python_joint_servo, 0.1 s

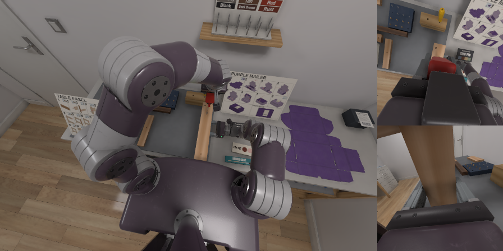R joints 8 87 45 31 -98 -92 -162, 431 -20 120, 0 100 -1, 100 0 0, 70. L joints -36 3 31 95 -34 32 64, 457 -17 423, 48 2 -88, 4 -100 0, 46. Torso joints 870. Base. Head 10 62. Camera 7 10 926, 46 8 -88, 17 -99 0
right.servo_j([0.145, 1.511, 0.778, 0.539, -1.710, -1.600, -2.833])
right.gripper.move(0.070)
left.servo_j([-0.630, 0.048, 0.539, 1.666, -0.588, 0.565, 1.116])
left.gripper.move(0.046)
torso.move(0.870)
base.move(0.000, 0.000, 0.000)
head.move(0.168, 1.083)

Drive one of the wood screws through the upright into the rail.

right.servo_j([0.145, 1.511, 0.777, 0.540, -1.709, -1.603, -2.828])
right.gripper.move(0.060)
left.servo_j([-0.631, 0.049, 0.547, 1.668, -0.597, 0.558, 1.128])
left.gripper.move(0.036)
head.move(0.170, 1.083)
